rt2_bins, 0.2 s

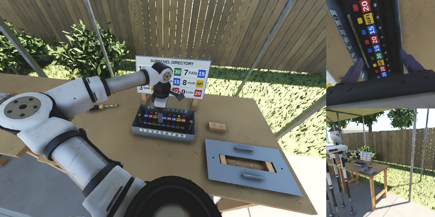R 648 92 137, 0 0 -100, -100 -2 0, 88. Base. Head 10 46. Camera 249 14 584, 69 12 -72, 18 -98 0

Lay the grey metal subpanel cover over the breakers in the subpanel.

0 120 85 128 128 130 128 51 128 128 128 128 128
